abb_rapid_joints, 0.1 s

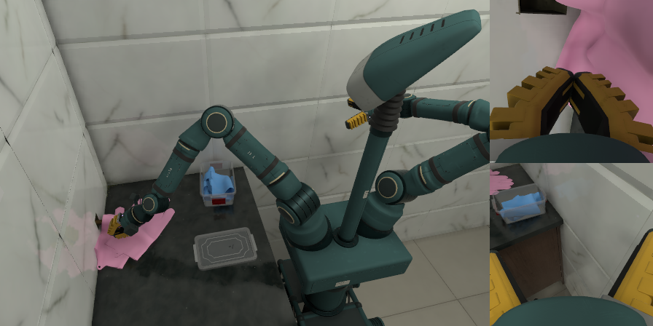R joints -13 -30 -7 146 59 39 70, 327 -90 342, 48 80 -34, 87 -46 16, 87. L joints 27 34 -65 110 -24 -24 -40, 178 783 72, 6 79 -61, -4 -61 -79, 0. Torso joints 106. Camera -624 519 1003, 74 -18 -65, -22 -97 1
T_ROB_R: MoveAbsJ [-13.2,-29.6,-7.1,145.9,59.4,38.5,70.0], vmax, fine, tool0;
T_ROB_R: g_MoveTo 87.0;
T_ROB_L: MoveAbsJ [27.0,34.2,-64.6,110.4,-24.0,-23.6,-40.0], vmax, fine, tool0;
T_ROB_L: g_MoveTo 0.0;
Set_torso [105.6];

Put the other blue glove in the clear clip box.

T_ROB_R: MoveAbsJ [-13.2,-29.5,-7.1,145.9,59.4,38.5,69.9], vmax, fine, tool0;
T_ROB_L: MoveAbsJ [32.3,38.6,-64.0,109.3,-21.2,-28.2,-39.0], vmax, fine, tool0;
T_ROB_L: g_MoveTo 0.3;
